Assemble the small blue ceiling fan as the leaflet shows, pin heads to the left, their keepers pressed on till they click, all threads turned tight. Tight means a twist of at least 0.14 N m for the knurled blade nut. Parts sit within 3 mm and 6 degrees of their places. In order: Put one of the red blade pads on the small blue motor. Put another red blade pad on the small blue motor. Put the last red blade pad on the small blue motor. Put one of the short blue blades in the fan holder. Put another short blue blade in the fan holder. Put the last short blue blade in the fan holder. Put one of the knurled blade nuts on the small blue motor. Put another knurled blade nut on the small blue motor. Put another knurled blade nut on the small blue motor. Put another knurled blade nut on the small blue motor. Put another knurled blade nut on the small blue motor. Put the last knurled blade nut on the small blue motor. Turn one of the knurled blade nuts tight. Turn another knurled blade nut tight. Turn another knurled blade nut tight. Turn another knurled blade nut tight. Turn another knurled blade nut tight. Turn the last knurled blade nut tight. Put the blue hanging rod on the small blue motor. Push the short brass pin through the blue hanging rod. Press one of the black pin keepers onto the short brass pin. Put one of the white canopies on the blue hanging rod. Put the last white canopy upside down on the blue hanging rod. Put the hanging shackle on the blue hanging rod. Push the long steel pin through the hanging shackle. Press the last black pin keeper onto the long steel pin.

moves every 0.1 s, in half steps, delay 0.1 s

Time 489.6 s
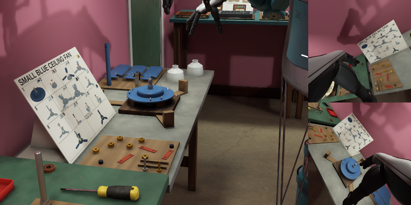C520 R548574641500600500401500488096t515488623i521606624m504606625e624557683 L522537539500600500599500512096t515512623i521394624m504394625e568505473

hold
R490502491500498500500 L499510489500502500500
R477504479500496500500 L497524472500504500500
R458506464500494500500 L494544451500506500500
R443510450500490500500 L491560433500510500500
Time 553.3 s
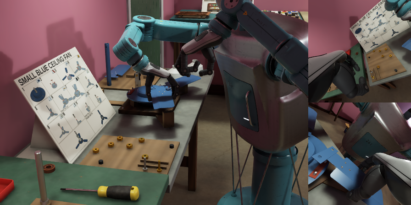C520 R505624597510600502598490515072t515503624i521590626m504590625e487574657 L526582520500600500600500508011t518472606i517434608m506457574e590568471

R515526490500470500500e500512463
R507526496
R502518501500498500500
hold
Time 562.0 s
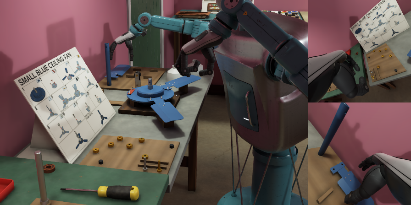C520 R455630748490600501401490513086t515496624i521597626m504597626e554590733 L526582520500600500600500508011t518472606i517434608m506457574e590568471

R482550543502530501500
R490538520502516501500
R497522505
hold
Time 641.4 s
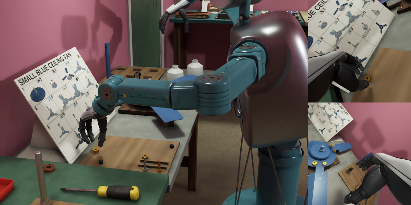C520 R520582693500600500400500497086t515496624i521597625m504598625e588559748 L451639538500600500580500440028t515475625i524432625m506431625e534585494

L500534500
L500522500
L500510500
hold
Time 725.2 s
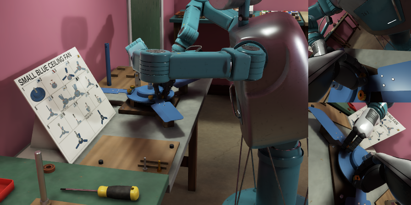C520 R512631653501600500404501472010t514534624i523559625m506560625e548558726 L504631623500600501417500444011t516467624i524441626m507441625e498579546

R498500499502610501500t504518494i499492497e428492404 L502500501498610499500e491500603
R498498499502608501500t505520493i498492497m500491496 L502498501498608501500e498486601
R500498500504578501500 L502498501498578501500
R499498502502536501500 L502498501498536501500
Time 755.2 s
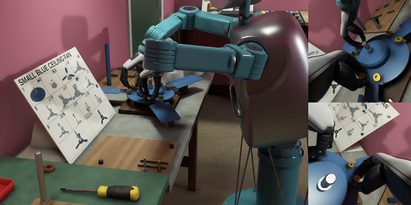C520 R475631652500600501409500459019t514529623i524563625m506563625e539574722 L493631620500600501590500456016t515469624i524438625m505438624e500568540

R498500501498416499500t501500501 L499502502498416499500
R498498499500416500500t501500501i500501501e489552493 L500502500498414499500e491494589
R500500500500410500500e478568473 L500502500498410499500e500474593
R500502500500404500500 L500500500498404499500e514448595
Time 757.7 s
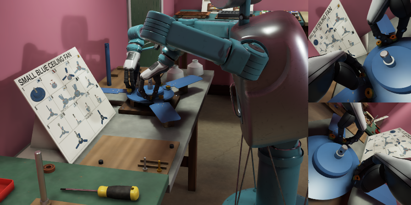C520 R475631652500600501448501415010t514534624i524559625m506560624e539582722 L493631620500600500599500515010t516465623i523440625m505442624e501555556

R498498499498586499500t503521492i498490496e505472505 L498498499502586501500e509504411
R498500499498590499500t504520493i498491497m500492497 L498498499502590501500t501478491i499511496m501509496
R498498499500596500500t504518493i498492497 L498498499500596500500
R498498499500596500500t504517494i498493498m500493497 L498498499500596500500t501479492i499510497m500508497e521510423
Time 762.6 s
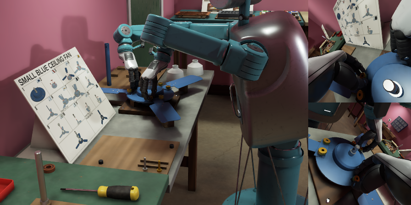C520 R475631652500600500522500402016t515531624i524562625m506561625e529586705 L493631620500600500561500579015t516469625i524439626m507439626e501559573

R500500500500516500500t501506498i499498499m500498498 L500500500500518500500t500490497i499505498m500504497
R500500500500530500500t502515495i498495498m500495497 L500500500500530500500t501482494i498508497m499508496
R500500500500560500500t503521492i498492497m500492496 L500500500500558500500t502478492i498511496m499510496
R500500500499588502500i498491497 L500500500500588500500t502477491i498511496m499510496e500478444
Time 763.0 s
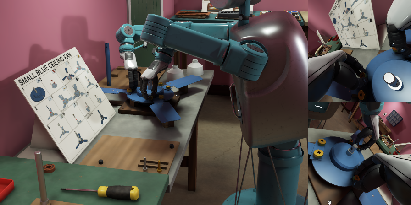C520 R475631652500600501503501400012t515533624i524561625m506560624e533586712 L493631620501600500575500567012t516467624i524440625m506440625e501558569

R501500498499596502500t502521492i498489496m499491496 L500500500502596501500i498512495m500511495
R501498498498590499500t502523491m499490496 L499498498502590501500i498512496
R499498498498586499500 L499498498500586500500t501479492i498511496e503500418
R499498498498586499500t502522491m500492496 L500500500500584500500m499510496
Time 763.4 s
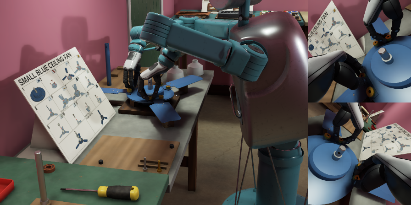C520 R475631652500600501434501425010t515534624i524560625m506558624e539580723 L493631620500600500600500497011t517467624i523441625m507440625e501556553

R500500500498588501500e499480496 L500500500500586500500t500480493i499510497m499509496e511506414
R498500499498594499500t502520492i498491496 L500500500500592500500t500481493i499509497
R498498499500600500500 L500500500500598500500t500483494i499508497m499508496e521508414
R498498499500592500500t501518493i498491497m499493497 L498500499501590498500
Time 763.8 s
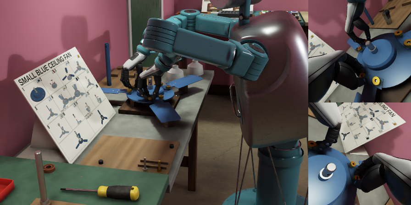C520 R475631652501600500404501474010t515534624i524560624m506559624e537576719 L493631620500600499582500443011t516466624i524441625m506440625e505558535

R498498499499580502500t502520492e482498475 L500500500501578498500t500484495i498507498m500508497e519490461
R498498499500574500500t502521492i499490497m500492497e469492444 L500500500500572500500
R498498501502572499500 L500498500502568501500t501483494
R498498501502568499500 L498500499502566501500t501484494e495528486
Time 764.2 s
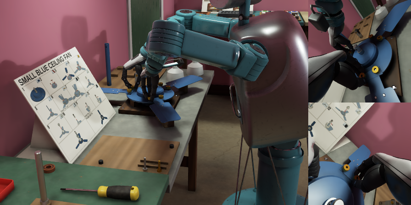C520 R475631652500600499405500531010t515534623i524560625m506559625e531575709 L494631620500600499537499407011t515467624i524441625m507440625e507556530

R498498501502566499500t502520492i498492497 L498500501500564500500t501485495e485564488
R498498501501572498500t502519493m499493496 L499500502500570500500t501486496i499506498m499507497e477596492
R498500501501584498500t502518493i498493497e476506427 L500500500500584500500t501485495e474596512
R498500501501580498500t502517494m500493497e480492426 L500500500500580500500t501485495
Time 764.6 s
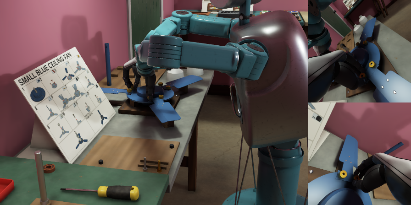C520 R475631652500600499432501574010t515534623i524559625m506559624e526576696 L493631620500600500488500401012t515467624i524441625m506440625e503573529

R499498502502548499500t502519493 L499498502502550501500
R501498502502518501500t503521492i498492497m500492497 L501498502500518500500
hold
R499498502
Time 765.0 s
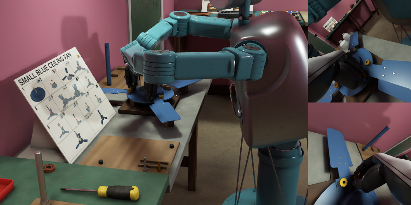C520 R475631652499600500457500590010t514534623i524559624m506559625e525574690 L493631620500600501459501409012t516467624i524441625m506440625e502576531

R499498502501500498500t502514495i499494498m500495497 Lt500490497i499504498m500504498
R499498502501498498500t500503499i500499499m500499499 L499500502500496500500t500498500i500501500m500501500
R499500502501492498500t500499500i500501500m500501500 L500500500500492500500t500501500i500499500m500499500
R499500502501482498500t500499500i500501500m500501500 L502500501498482499500t500501500i500498500m500498500
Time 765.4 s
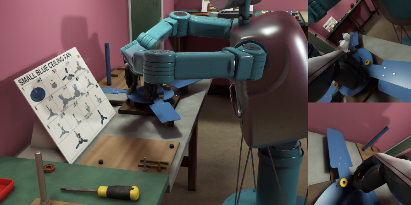C520 R475631652499600500455500589012t514533624i524560624m506560624e525574690 L493631620500600501461501408014t516469625i524440626m506440625e502576531

R501500502501468498500t500499500i500502500m500502500 L502500501498468499500t500501500i500498500m500498500
R502500501501446498500m500502500e515486545 L500500500499446502500t500502500i500497500m500497500e514468477
R500500500500430500500i500501500 L500502500499430502500m500497500
R501500502498426499500i500499500 L500500500500426500500t500501499m500496500e516448488
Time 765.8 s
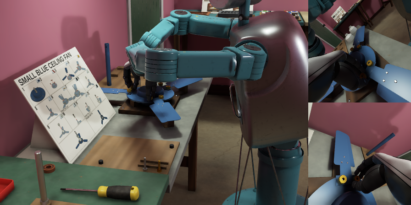C520 R475631652500600501430499572016t514531624i524562624m506562624e528572699 L493631620500600500490500400018t515471625i524438625m506438625e505570527

R501502502499426498500i500499500 L502500501501428498500i500498500m500498500e510464494
R499500502500428500500 L502500501501428498500e501502498
R500498500500424500500t500500499 L500500500500422500500e491520510
R500500500498416499500 L498500499500414500500t500500501
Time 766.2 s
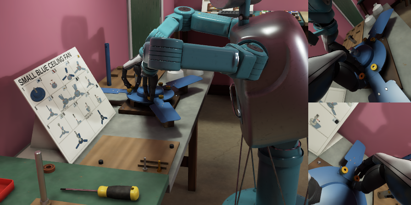C520 R475631652500600501403500525016t514530624i524561624m506562625e533572712 L494631620500600500542499409021t515471624i524436625m506435625e505568527

R500500500498410499500e535508557 L499498502500408500500
R499500502500410500500 L499498502500408500500
R499500502500412500500t500501500e519502528 L498498501499410502500
R500502500499414498500t501498501i500503501m500501501 L498500499499414502500
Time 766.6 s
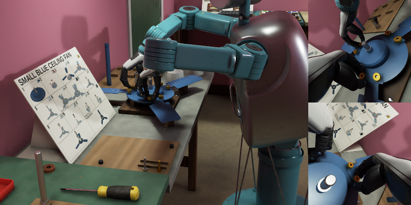C520 R475631652500600501408500461017t514530623i524561624m506562625e539573722 L493631620501600500589500454021t515471625i524435625m506435625e500568539

R498500501498418499500t501502500i500501500m500499500 L500502500498418499500
R498500499498420499500t501499501i500503501m500502501 L502502501498418499500e489496586
R498500499500414500500e481566478 L502502501498412499500e499480591
R500500500500406500500 L500500500498406499500e512452596
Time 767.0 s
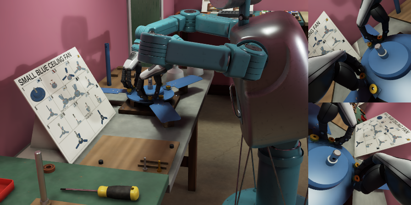C520 R475631652500600501447501415019t515530624i524564625m506563625e538582720 L493631620500600501599500514021t515471625i524435625m506435625e498566557

R501504502500398500500 L500500500498400499500e516458589
R500498500500394500500 L500498500498396499500e518470579
R501500496500422500500m501501500 L500500500500424500500
R501502496500466500500 L500500500500466500500
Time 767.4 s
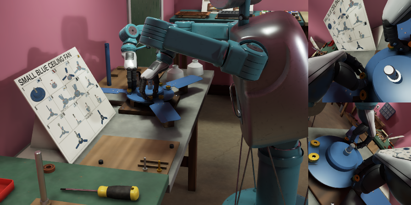C520 R475630652500600499516499401020t515529624i524565626m506563625e530587706 L493631620500600500565500576021t515471625i524435625m506435625e501560573

R500502500502492501500
R500500500m500501500
Rt500501500i500498500m500499500 Lt500498500i500501500
R500500500502502501500t500505500i500494500m500495500 L500500500500502500500t500494500i500505500m500504500
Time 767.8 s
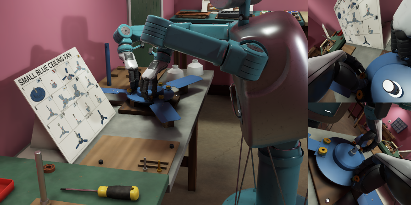C520 R475631652500600499524499403021t515529624i524565626m507565625e529587704 L493631620500600500559500581021t515471625i524435625m506435625e501560573

R499500502502504501500 L500500500500504500500i500505500
R499500502500506500500t500501500i500499500m500499500 L500500500500506500500i500505500m500505500e502492499
R500500500500508500500t501508497i499497498m499498498 L500500500500508500500t500496499i499502500m501500500
R500500500500514500500t501515495i499493497m499494497 L500500500500514500500t501487496i499506498m500503498
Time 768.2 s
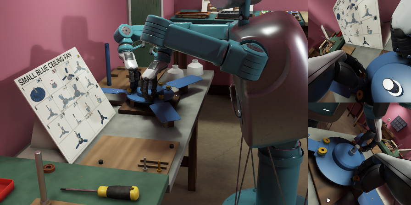C520 R475631652500600500521500402015t515531625i524561626m507561626e530587706 L493631620500600500562500579014t515468625i524439626m506439625e501559573

R500500500500524500500t502522492i498490496m499491495 L500500500500524500500t502481493i498509496m500506497
R501500498500552500500t503524490i498489496m500489495 L498500499500550500500t501484494
R501500498500582500500t503524490i498488496 L498498499500582500500t501484495i498509497
R500498500500594500500t503525490i498488496m500489495e540478567 L498498499500596500500t501483494i498509497m500506497e500480432
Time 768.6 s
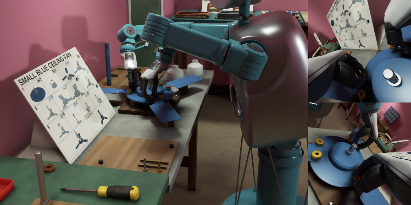C520 R475631652500600501492501400010t515534623i524559625m506560624e535587716 L494631620501600500581500558011t516466624i524440625m506440624e501558567

R501498498498592499500m499488495 L498498499502592501500t501481493i498510497m499507497
R499498498498588499500t504523491m499489495 L498498499502588501500t501482494
R498500499498586499500 L498498499500586500500m500506498e506502417
R498500499498586499500t505521492i498491496m499491496e502474501 L498498499500586500500i499509497
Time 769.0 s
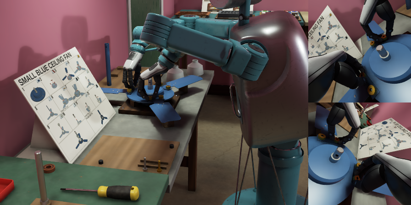C520 R475631652500600501432501427010t513534623i524558625m506559624e540579723 L494631620500600500600500494010t516466624i523440625m505441624e502556550

R498500499500592500500t505519493i498492497m499492497 L498498499502590501500
R498500499500600500500 L498498499502596501500t501484495i499508497m500505498e521510414
R498498499499596502500t505518494i498493498 L499498502502594501500t500485495m500504498
R498498501499584502500e481494472 L499500502500582500500t500486496i498507498e520490458
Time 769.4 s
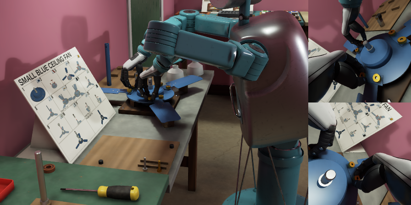C520 R475631652500600500400500494010t513534623i524558625m505560624e536576717 L494631620500600499568500427010t516466624i524440625m506440624e505558533

R498500501500576500500t505517494i498492497 L499500502501574498500t500487496
R498500501502572499500m500493497 L499498502501570498500t501487496i499506498m500504499
R498500499502568499500t504516494m500494497e472496443 L499498502502566501500
R499498502501564498500i498493497 L499498502501564502500t501488496e488556484
